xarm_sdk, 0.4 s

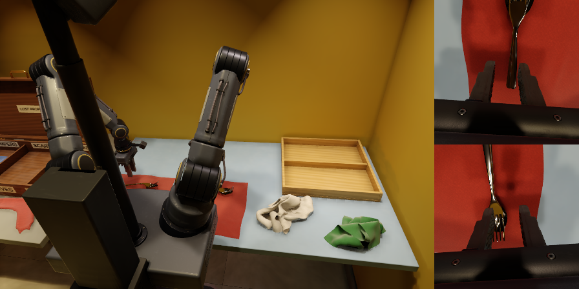R 376 -176 872, 0 0 -100, 100 0 0, 30. L 366 205 861, 0 0 -100, -100 0 0, 28. Base. Camera -511 -392 1634, 81 18 -56, 17 -98 -7
right.set_servo_cartesian([376.4, -175.5, 872.0, -179.8, 0.0, 89.8])
right.set_gripper_position(229)
left.set_servo_cartesian([365.5, 204.5, 860.8, -179.9, -0.1, -90.1])
left.set_gripper_position(214)
base.move(0.0, 0.0, 0.0)

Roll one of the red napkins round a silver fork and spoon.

right.set_servo_cartesian([376.5, -175.5, 871.9, -179.8, -0.1, 89.8])
left.set_servo_cartesian([386.6, 233.5, 872.0, -180.0, -0.1, -90.2])
